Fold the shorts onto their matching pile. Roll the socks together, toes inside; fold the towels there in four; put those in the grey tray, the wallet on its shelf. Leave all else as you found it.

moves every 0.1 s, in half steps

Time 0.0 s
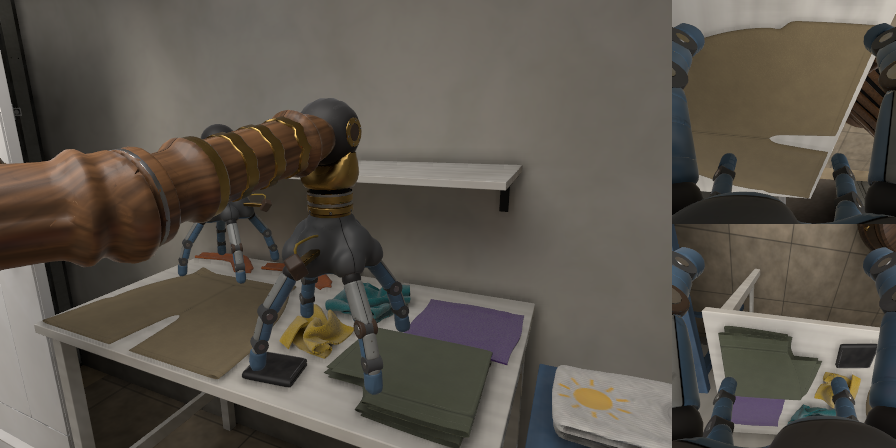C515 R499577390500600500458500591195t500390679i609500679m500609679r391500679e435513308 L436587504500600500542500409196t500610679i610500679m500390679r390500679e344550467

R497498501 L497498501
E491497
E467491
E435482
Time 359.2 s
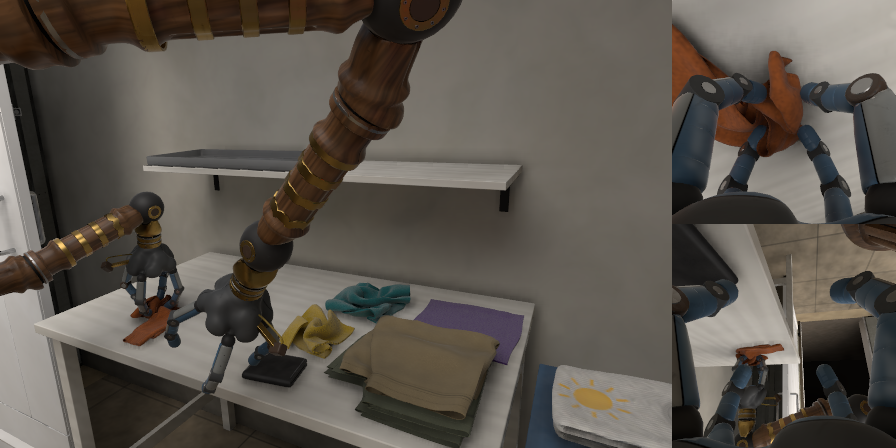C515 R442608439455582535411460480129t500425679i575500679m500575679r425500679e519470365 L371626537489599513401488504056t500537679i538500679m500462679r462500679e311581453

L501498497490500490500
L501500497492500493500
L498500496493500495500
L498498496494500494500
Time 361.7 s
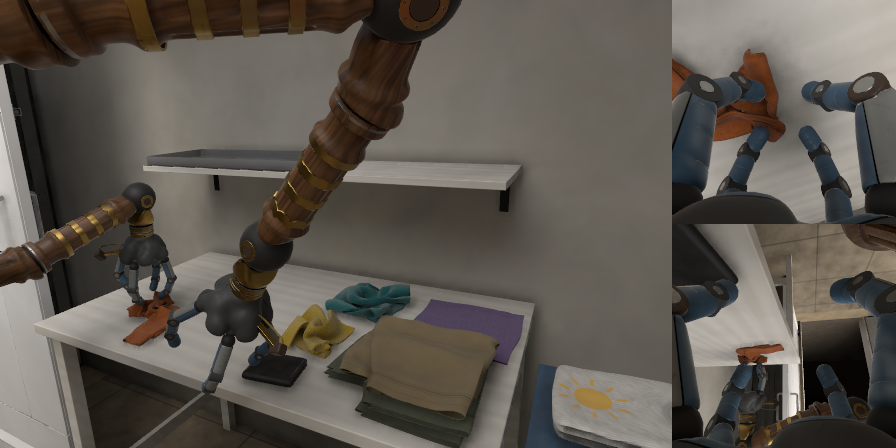C515 R442608439455582535411460480129t500425679i575500679m500575679r425500679e519470365 L363622546489599511401488504060t500539679i540500679m500460679r461500679e308578458

L484508513
L484510513499500498500
L488510511498500496500
L490506507497500495500
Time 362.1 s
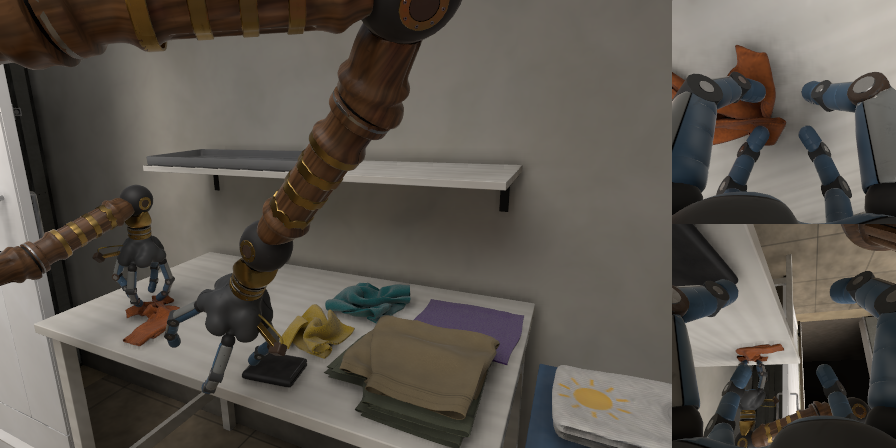C515 R442608439455582535411460480129t500425679i575500679m500575679r425500679e519470365 L361624548491599510401490504060t500539679i540500679m500460679r461500679e308578459

L493498504495500496500
L496490502494500494500
L497482499492500493500
L497476499491500491500
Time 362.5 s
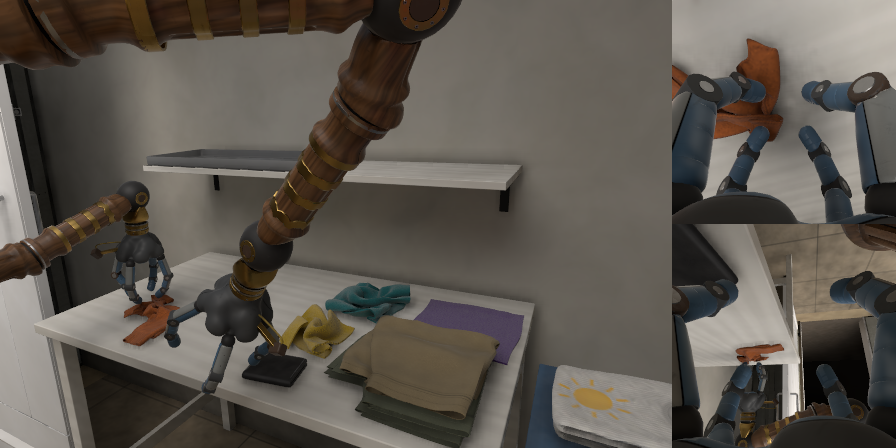C515 R442608439455582535411460480129t500425679i575500679m500575679r425500679e519470365 L360622549495600505400495504060t500539679i540500679m500460679r461500679e307577460

L498474501491500491500
L496476500492500493500
L496476497492500493500
L499478494492500493500
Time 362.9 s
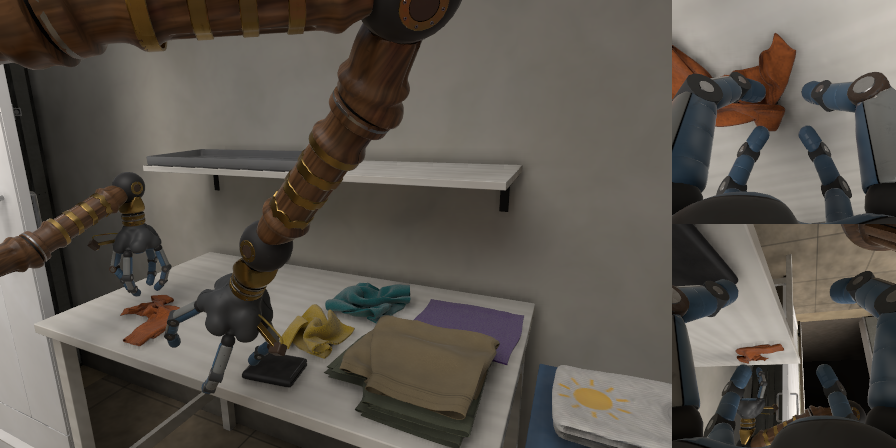C515 R442608439455582535411460480129t500425679i575500679m500575679r425500679e519470365 L361617548501600499400501504060t500539679i540500679m500460679r461500679e307575463

L502476492492500493500
L502476490492500493500
L501474488494500492500e494492514
L502476487494500492500e481488519
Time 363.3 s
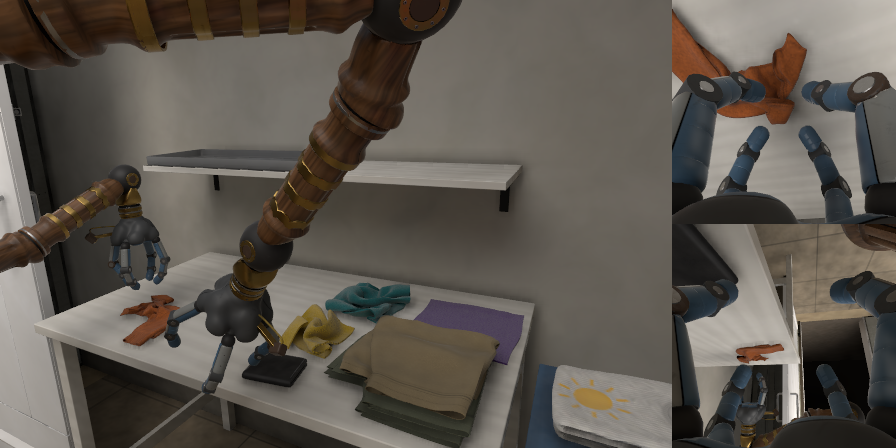C515 R442608439455582535411460480129t500425679i575500679m500575679r425500679e519470365 L362612546506600494400507504060t500539679i540500679m500460679r461500679e306574465

L501486493495500496500e485488519
L498496496
hold
hold
R490496507499502498500 L493496499499502498500
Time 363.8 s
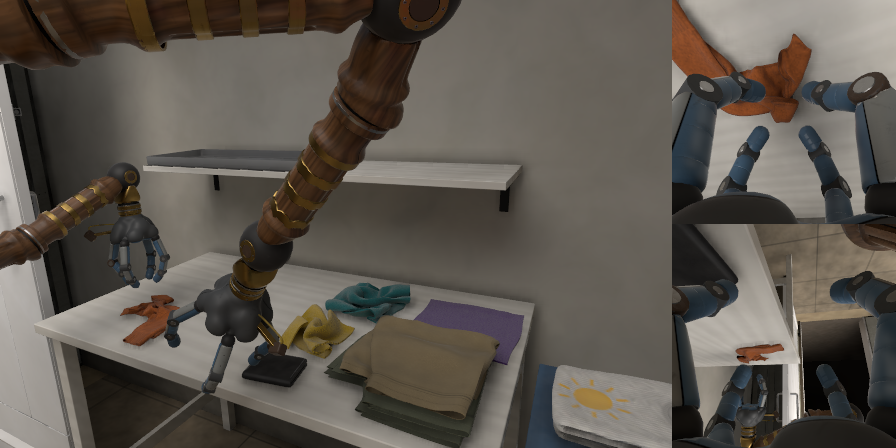C515 R442608439455582535411460480129t500425679i575500679m500575679r425500679e519470365 L362611545507599492400508504060t500539679i540500679m500460679r461500679e304573467

R481492519498506496500 L488494499499506498500
R471488531494508494500 L485494501500508496500e486494508
R467486540494512492500 L480494501499510494500e478494510
R463486545495512491500 L478492501499512494500e478494510
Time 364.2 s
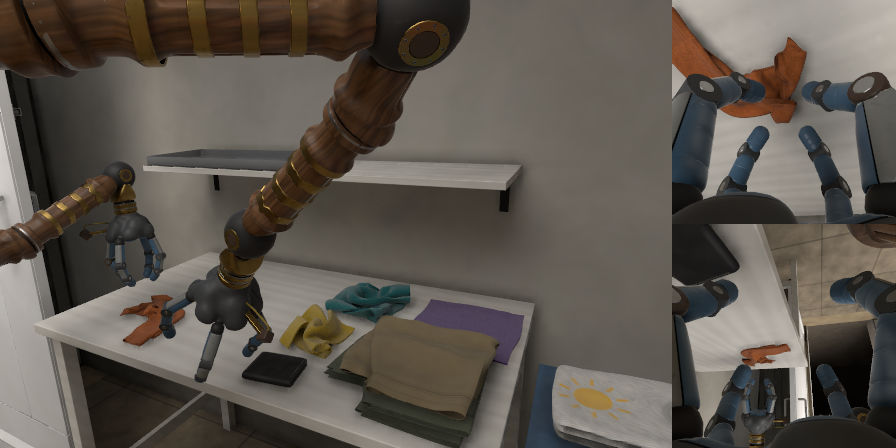C515 R438606445459585534409462485129t500425679i575500679m500575679r425500679e520479364 L360610545509599491401510509060t500539679i540500679m500460679r461500679e301573467

R463488545495512491500 L477492499499512494500e479496507
R463490545495512491500 L475492500499512494500e479494507
R463492545495512491500 L475494500497512495500e479494507
R463492545494512492500 L475492500499512494500e480492509
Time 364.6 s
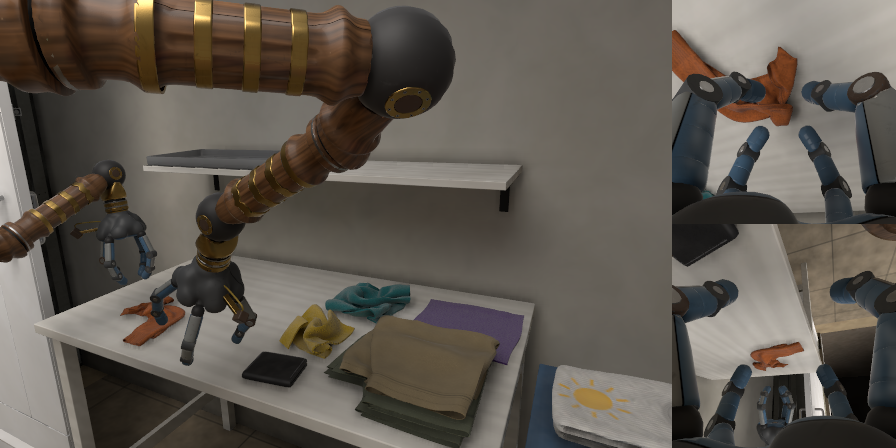C515 R429604456469589534405468497129t500425679i575500679m500575679r425500679e518489372 L354608545513599489403515519060t500539679i540500679m500460679r461500679e296572468

R463492545493514490500 L475494500499512494500e476494506
R460494544494514489500 L474494498500512496500e477494508
R460496544495512491500 L472494499500512496500e479494507
R459496542495510491500 L472492499498512492500e480492504
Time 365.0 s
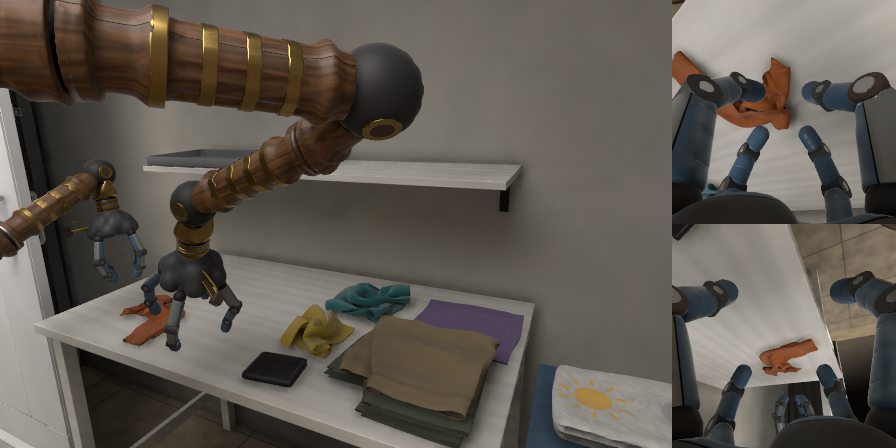C515 R422603466478592532404475508129t500425679i575500679m500575679r425500679e513495387 L349607546516598488406519528060t500539679i540500679m500460679r461500679e290572468

R462498543495512491500 L472492499498512492500e480492504
R462500543496512493500 L472494499498514492500e478494505
R462500543494512494500 L472496499498516492500e478494505
R461502541494510492500 L470494498500514491500e475492504
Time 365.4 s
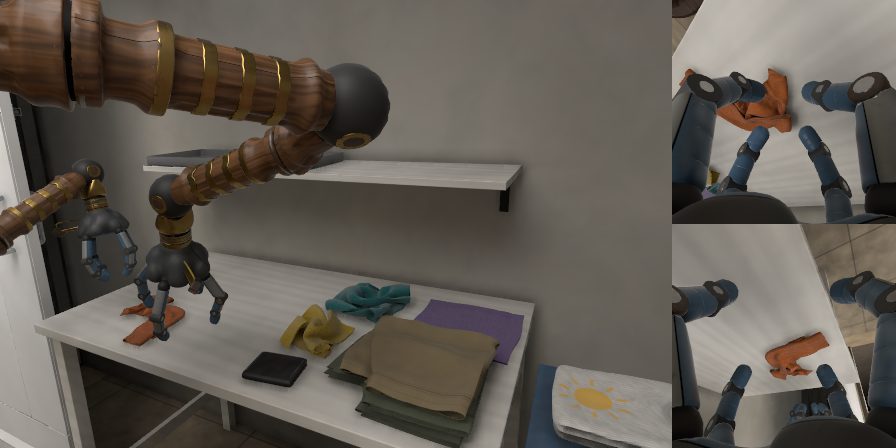C515 R413603476486595529404481518129t500425679i575500679m500575679r425500679e505499403 L343606546520597484411525538060t500539679i540500679m500460679r461500679e285571468

R461502541495510491500 L470494498500514491500e475492504
R461504541495512491500 L467494497497514490500e476492506
R461504541496512493500 L467494497497514490500e476490506
R463504540494510494500 L469494496500514491500e475490504
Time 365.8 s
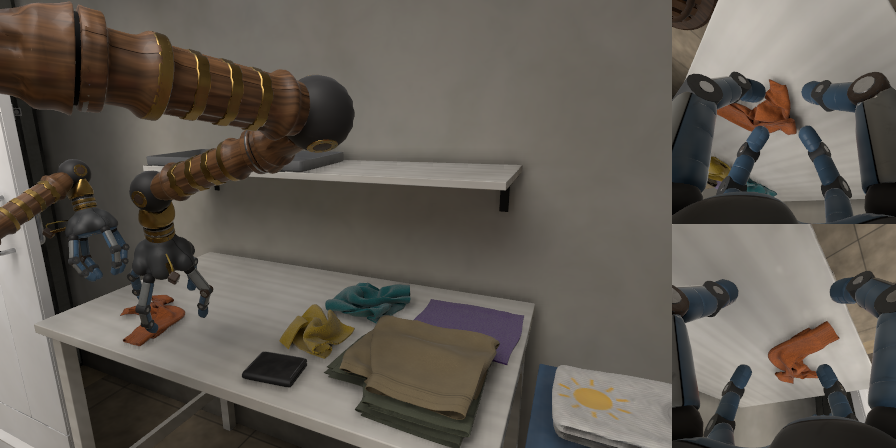C515 R405604486494597525405487527129t500425679i575500679m500575679r425500679e494501419 L336605546526595481418532547060t500539679i540500679m500460679r461500679e279570467

R463506540494510492500 L469494496500514491500e475488504
R464506535496510493500 L471494497499514494500e477488508
R470506529497510495500 L474496498499512494500e480488509
R480504522498506496500 L482496496500508496500e481490508
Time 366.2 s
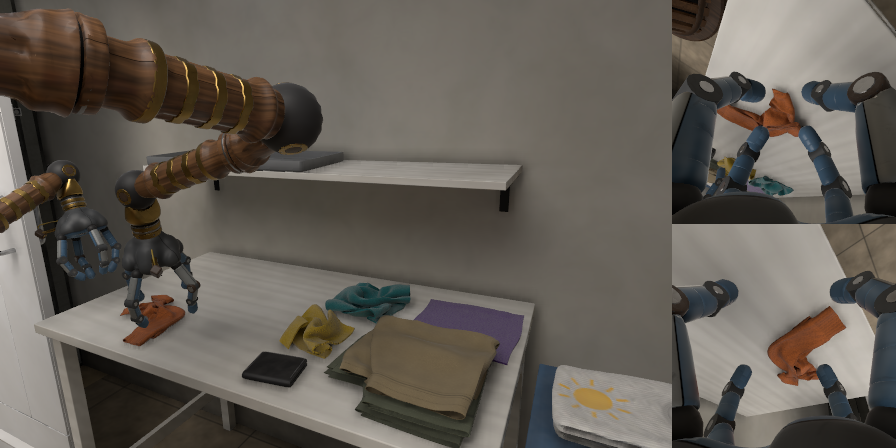C515 R397606494501598521406493535129t500425679i575500679m500575679r425500679e482503430 L330604545529593478425536555060t500539679i540500679m500460679r461500679e273568467

R487502514498504496500 L488496495498504496500e483490507
R493500504 L494496497499502498500
hold
hold
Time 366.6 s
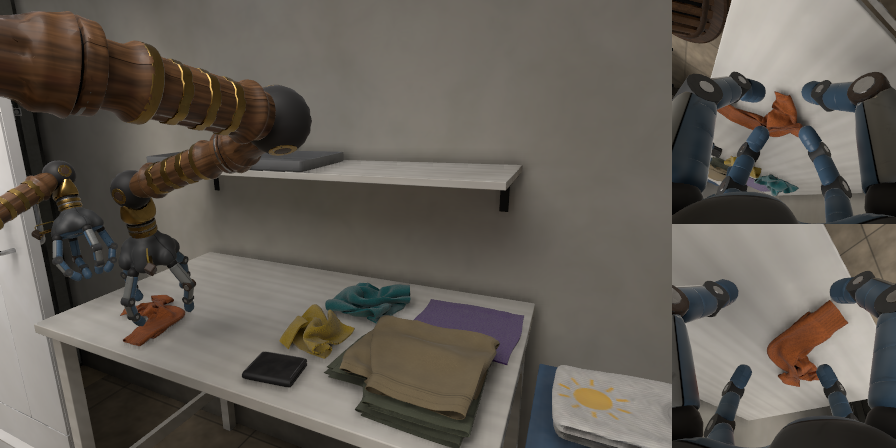C515 R395607497503598520407495537129t500425679i575500679m500575679r425500679e478503433 L328604545530593477427538557060t500539679i540500679m500460679r461500679e271567467

hold
hold
L501498497
R504500498 L503498496
L504496495
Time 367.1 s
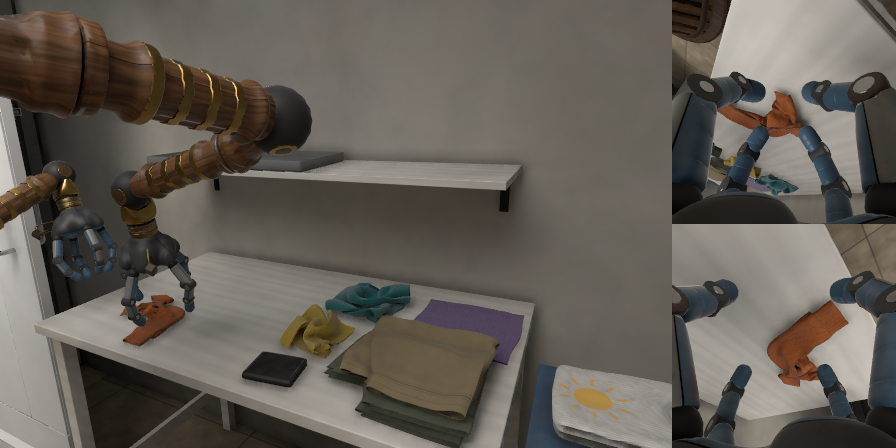C515 R396607497503598520407495536129t500425679i575500679m500575679r425500679e479503433 L328604545530593477427538556060t500539679i540500679m500460679r461500679e271567467

hold
hold
hold
Rt500498500i504500500m500502500r496500501
Rt500489502i522500500m500510502r484500500
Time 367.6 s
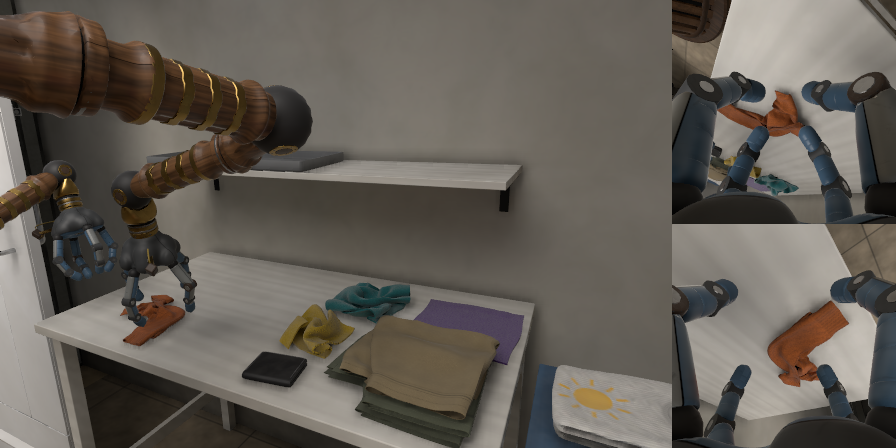C515 R396607497503598520407495536132t500424679i577500679m500576679r423500679e479503433 L328604545530593477427538557060t500539679i540500679m500460679r461500679e271568467

Rt500479503i541500496m500523502r457500496
Rt500474501i549500489m500529500r442500484
Rt500480499i540500485m500524498r454500483
Rt500486498i525500487r473500484
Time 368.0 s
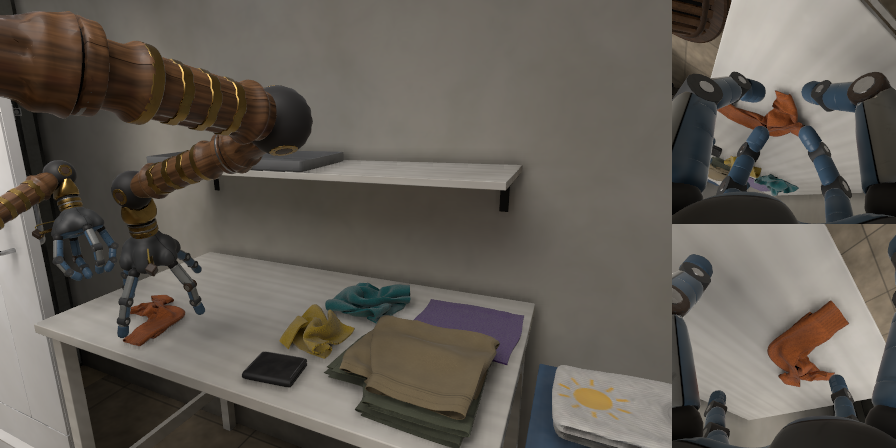C515 R396607497503598520407495536191t500395681i631500668m500607680r365500666e479503433 L328604545530593477427538557060t500539679i540500679m500460679r461500679e271567467

Rt500491498i514500490r486500489
Rt500496498i510500492
Rt500500499i508500494
R499498498t500508500i506500496m500495500r498500499
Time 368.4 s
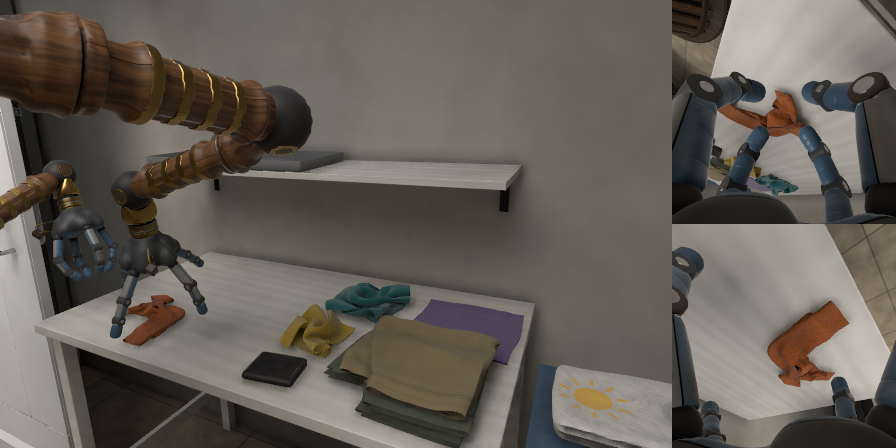C515 R396607497503598520407495536195t500390679i643500659m500609679r355500658e479503433 L328604545530593477427538557060t500539679i540500679m500460679r461500679e271567467

R498498501t500513500m500489499
R493498504t500512500m500489500
R489500506498500501500t500509500m500490500
R489500508496500500500t500506500m500489500
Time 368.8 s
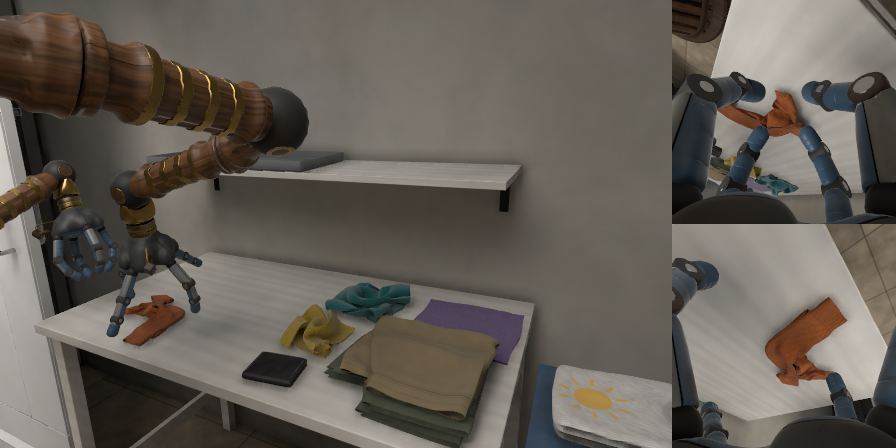C515 R394607498503598519407496536170t500405679i646500658m500595679r354500657e477504434 L328604545530593477427538557060t500539679i540500679m500460679r461500679e271567467

R490500510t500504500m500489500
R487500509497500499500t500505500m500489500
R486502508t500507500m500489500
R488502507498500501500t500508500m500489500
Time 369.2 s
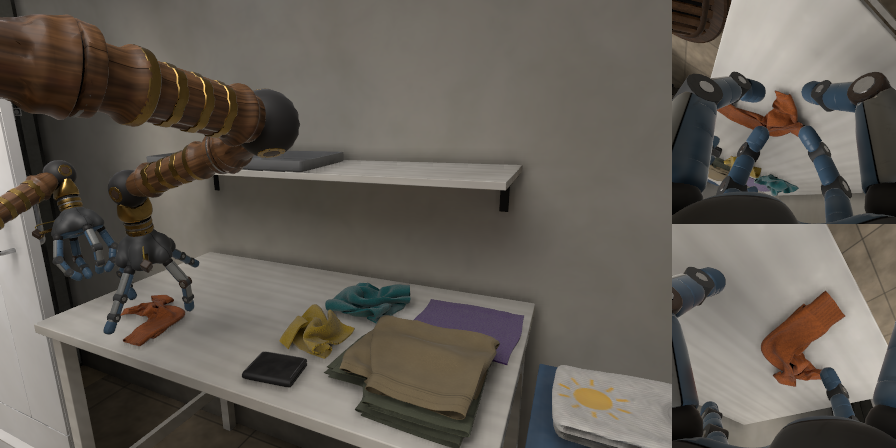C515 R391608501503599517407497536148t500413679i646500658m500581679r354500657e473504437 L328604545530593477427538557060t500539679i540500679m500460679r461500679e271567467

R489502508496500500500t500508500m500489500
R489504508496498500500t500508500m500489500e477496517
R489504508t500507500m500488500e480502513
R489504508498500501500t500508500m500488500e482508509
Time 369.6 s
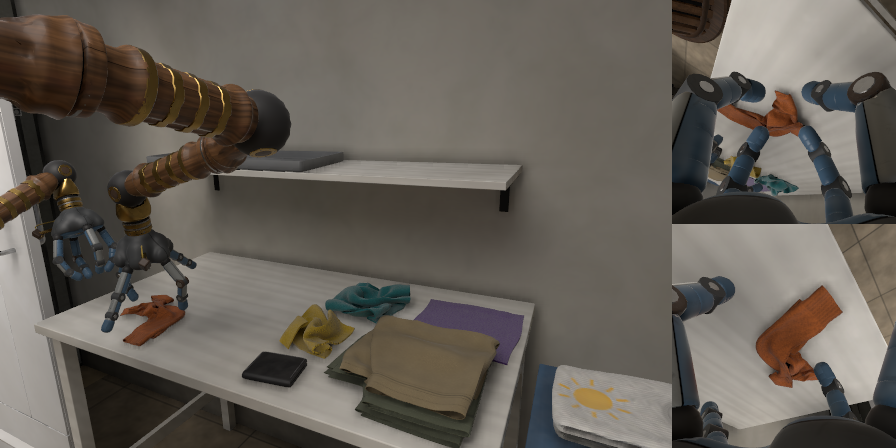C515 R388609503503599514407498536125t500423679i646500658m500567679r354500657e469504439 L328604545530593477427538557060t500539679i540500679m500460679r461500679e271567467

R488506507496500500500t500508500m500488500 L500498496
R489504506t500508500m500488500
R490506507497500499500t500511500m500489500
R489506508496500500500t500512500m500494500
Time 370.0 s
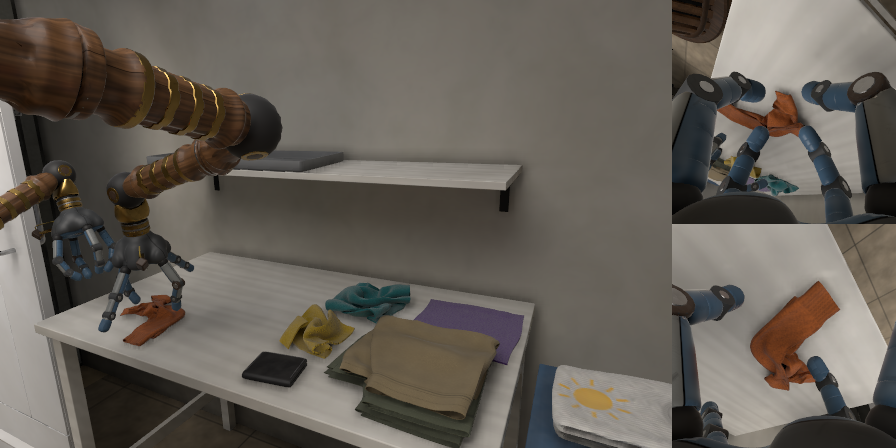C515 R386611505503599510407499536099t500435679i646500658m500554679r354500657e465506441 L328604545530593477427538557060t500539679i540500679m500460679r461500679e271568467

R489506508496500500500t500512500m500496500
R489506506t500512500
R490508503t500507498i499500501m500487497r502500501
R491508505t500502500i500501500m500499500r501500500
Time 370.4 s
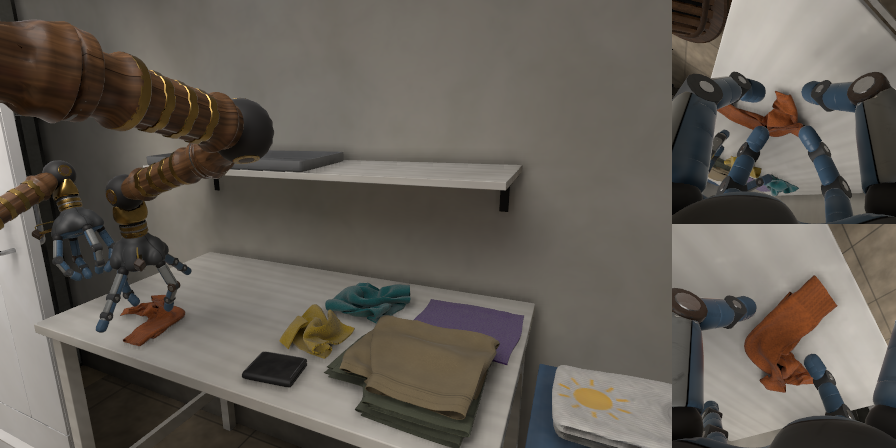C515 R383613507503600509407500536078t500448678i646500658m500546678r356500659e462507443 L328604545530593477427538557060t500539679i540500679m500460679r461500679e271568467

R491510505t500504499m500497499
R490510503t500502501i500500499m500505501r498500499
R490512503
R493512504i501500499
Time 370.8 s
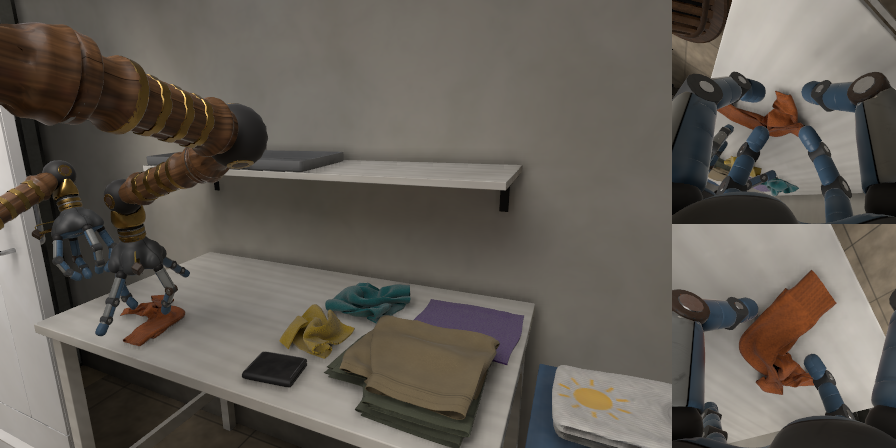C515 R381615508503600509407500536080t500450679i642500661m500549679r353500657e459509444 L328604545530593477427538557060t500539679i540500679m500460679r461500679e271568467

R493512504i503500497
R493512504i503500497e483504507
R494512501i505500496
R496512500
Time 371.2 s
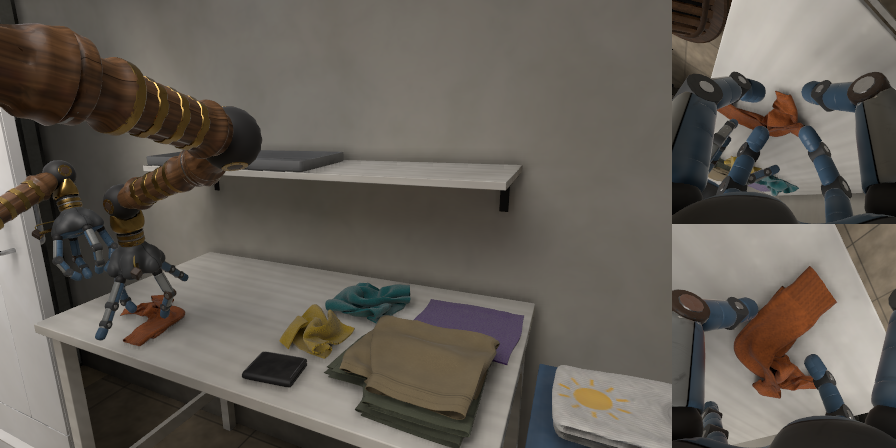C515 R379619509503600509407500536081t500450679i643500661m500550679r354500658e456510445 L328604545530593477427538557060t500539679i540500679m500460679r461500679e271567467

R497514499i505500496 L501498497
R497514499
R499514498
R501514497
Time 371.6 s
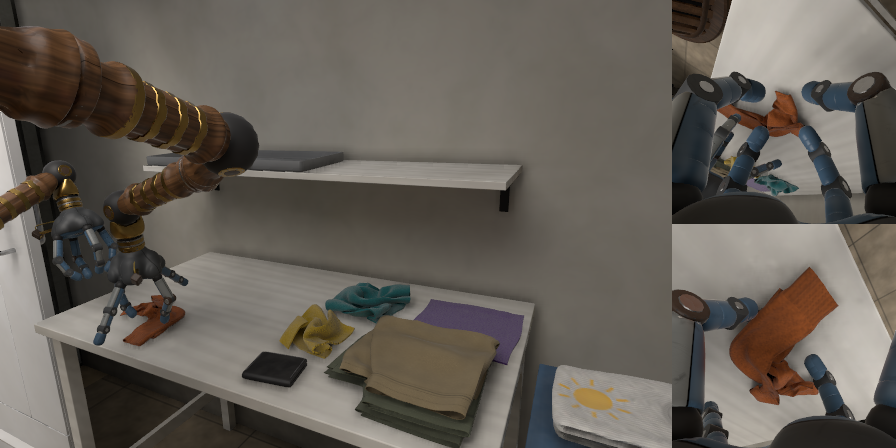C515 R379622510503600509407500536081t500450679i646500657m500550679r354500658e454513445 L328604545530593477427538557060t500539679i540500679m500460679r461500679e271567467

R501514497
R501514497
R501516497
R501516497
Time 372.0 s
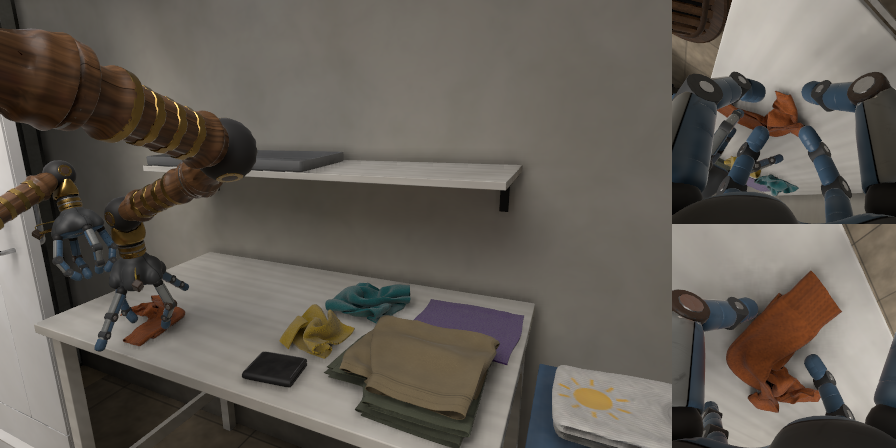C515 R379626510503600509407500536081t500450679i646500657m500550679r354500658e453515445 L328604545530593477427538557060t500539679i540500679m500460679r461500679e271567467

R501516497
R501514497
R501512497
R501508497
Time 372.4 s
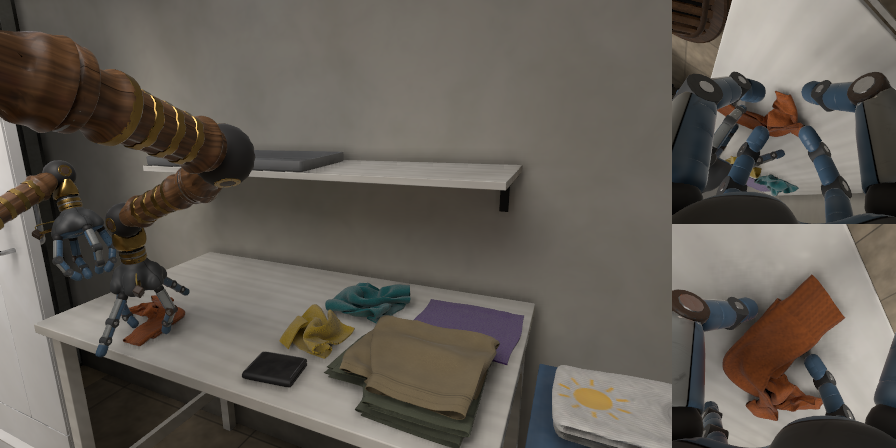C515 R379629510503600509407500536081t500450679i646500657m500550679r354500658e452518444 L328604545530593477427538557060t500539679i540500679m500460679r461500679e271567467

R501506497e491500505
hold
R499500498
hold
R501498497
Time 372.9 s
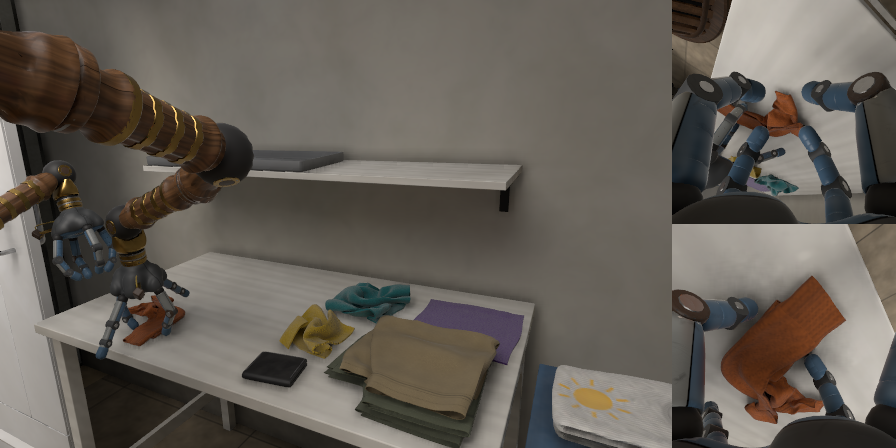C515 R379630510503600509407500536081t500450679i646500657m500550679r354500658e452517445 L328604545530593477427538557060t500539679i540500679m500460679r461500679e271567467

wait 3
R501500497
hold
R501500497
hold
hold
R501500497m500501500
Rt500499500
Rm499501500
hold
Rm499502501
hold
Rt500505500m500496500
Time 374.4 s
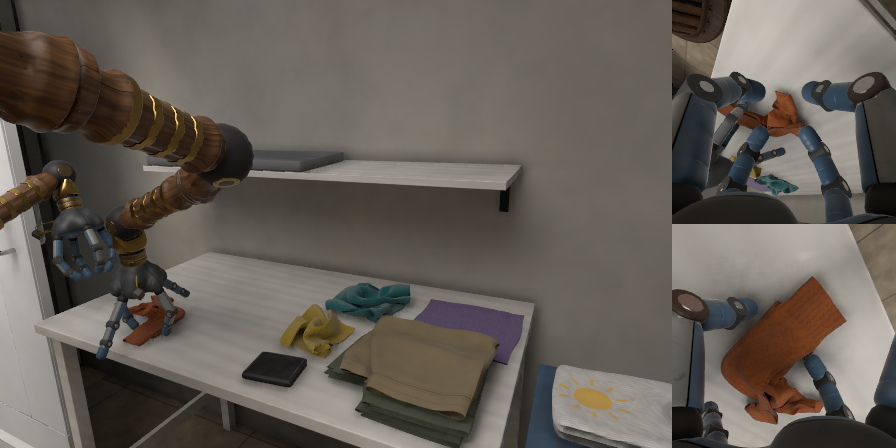C515 R379631510503600509407500536081t500449679i646500657m500550679r354500658e452517445 L328604545530593477427538557060t500539679i540500679m500460679r461500679e271567467

Rm500495500
Rt500505500
Rt500505500m500495500
Rt500505500m500495500
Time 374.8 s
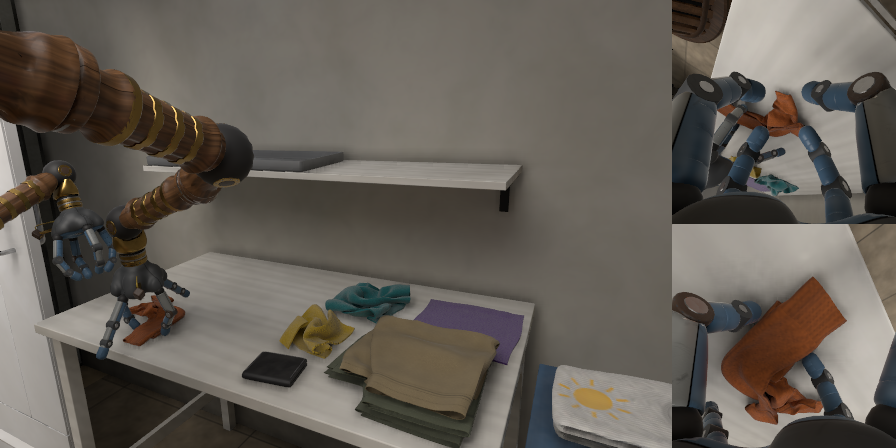C515 R379631510503600509407500536072t500454679i646500657m500546679r354500658e452517445 L328604545530593477427538557060t500539679i540500679m500460679r461500679e271567467

Rt500505500m500495500
Rt500505500m500495500
Rt500505500m500495500
Rt500505500m500495500
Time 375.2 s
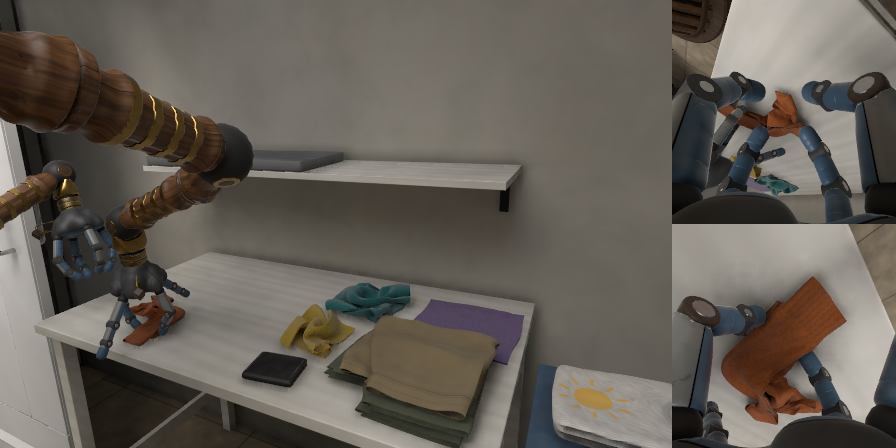C515 R379631510503600509407500536059t500461679i646500657m500540679r354500658e452517445 L328604545530593477427538557060t500539679i540500679m500460679r461500679e271567467

Rt500505500m500495500
Rt500505500m500495500
Rt500505500m500495500
Rt500505500m500495500
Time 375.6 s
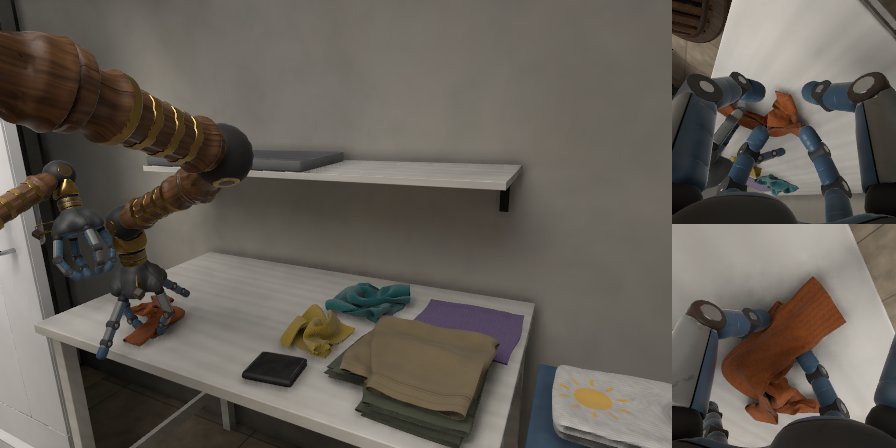C515 R379630510504600509407500536048t500467679i646500657m500534679r354500658e452517445 L328604545530593477427538557060t500539679i540500679m500460679r461500679e271567467

Rt500505500m500495500
Rt500505500m500495500
Rt500505500m500495500
Rt500505500m500495500
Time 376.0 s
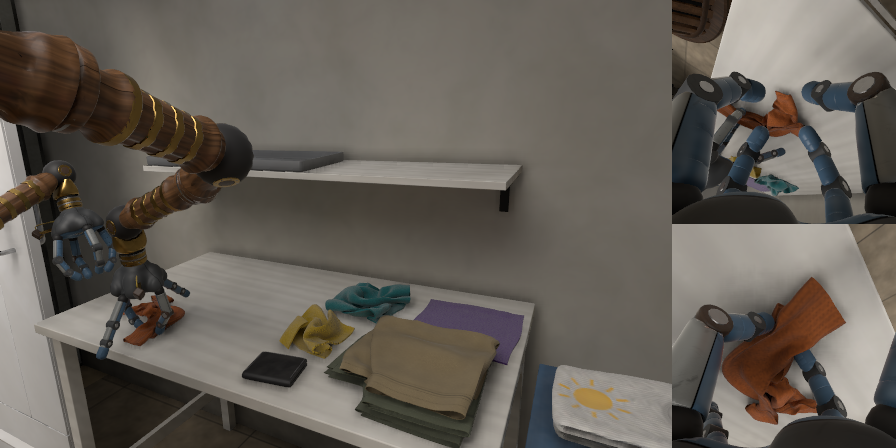C515 R379630510504600509407500536036t500472679i646500657m500528679r354500658e452517445 L328604545530593477427538557060t500539679i540500679m500460679r461500679e271567467

Rt500505500m500495500
Rt500506500m500495500
Rt500506500m500495500
Rt500506500m500495500
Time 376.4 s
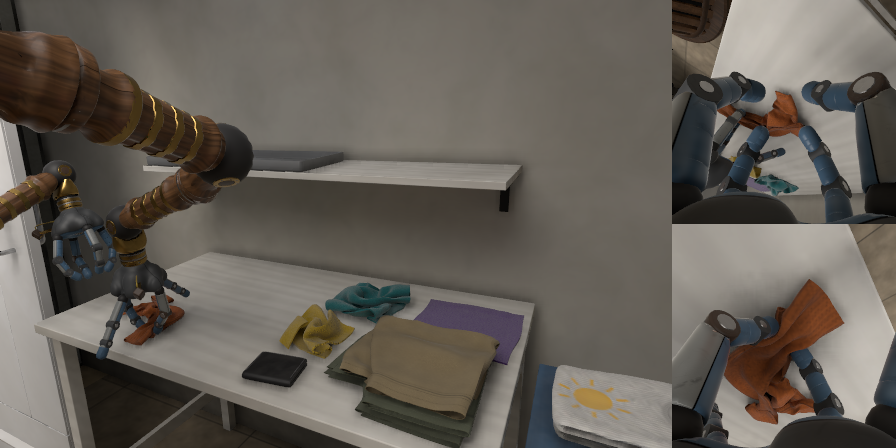C515 R379630510504600509407500536024t500479679i646500657m500523679r354500658e452517445 L328604545530593477427538557060t500539679i540500679m500460679r461500679e271567467

R499498498t500506500m500494500
Rt500506500m500494500
R501500497t500506499m500494499
Rt500506499m500494499
